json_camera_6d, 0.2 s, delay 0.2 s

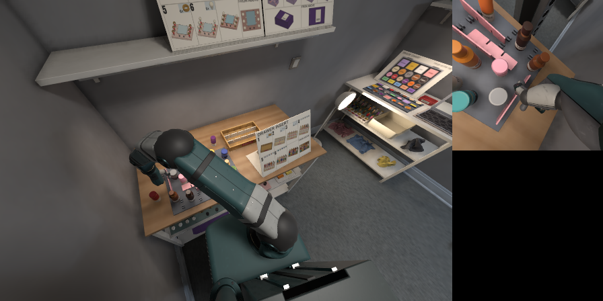R -360 140 841, -20 3 98, 27 96 3, 0, tips 56 69 96, 20 42 117, 6 40 64. Base. Head -14 53. Camera 857, 0 -60 -80
{"arm": {"position": [-0.360, 0.140, 0.841], "rotation": [0.941, -0.269, 0.205, 0.270, 0.962, 0.025], "gripper": 0.000, "thumb": [0.056, 0.069, 0.096], "index": [0.020, 0.042, 0.117], "middle": [0.006, 0.040, 0.064]}, "base": [0.000, 0.000, 0.000], "head": [-0.249, 0.922]}

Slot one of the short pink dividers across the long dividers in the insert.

{"arm": {"position": [-0.360, 0.143, 0.845], "rotation": [0.942, -0.268, 0.203, 0.269, 0.963, 0.024], "gripper": 0.000, "thumb": [0.056, 0.069, 0.096], "index": [0.020, 0.043, 0.117], "middle": [0.006, 0.040, 0.064]}, "base": [0.000, 0.000, 0.000], "head": [-0.247, 0.922]}
